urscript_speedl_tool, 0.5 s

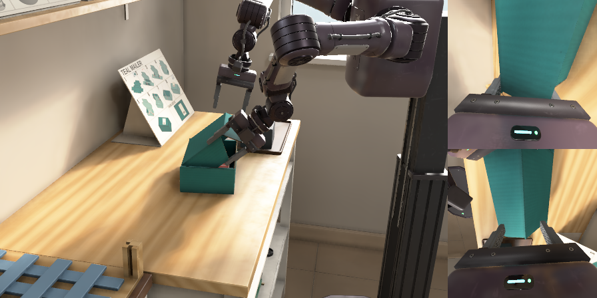R 26 463 1554, -19 98 1, -98 -19 2, 76. L 0 547 1400, -76 64 2, 64 76 -5, 69. Base. Camera 1534, 1 36 93, 100 -2 0

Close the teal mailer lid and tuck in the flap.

speedl(in_tool([0.084, -0.003, 0.010, 0.44, 0.00, 0.00]), a=5) # right
rq_move(78) # right
speedl(in_tool([-0.002, 0.000, 0.000, 0.00, 0.00, 0.00]), a=5) # left
rq_move(113) # left
set_base([0.000, 0.000, 0.000])
